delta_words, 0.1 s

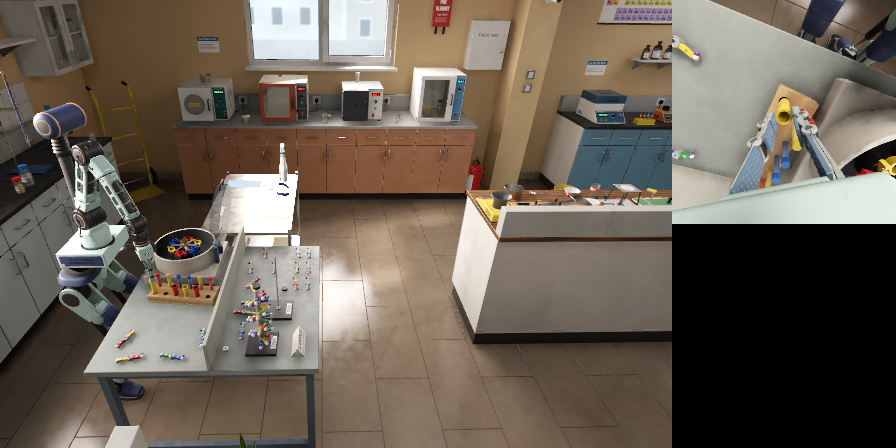R -851 1210 1561, 1 100 0, -59 1 81, 27. Base. Camera 1351, 1 51 86, 100 -1 0

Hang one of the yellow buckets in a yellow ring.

R right 10 up 51 away 11 tipaway 0 close 6 B500500500
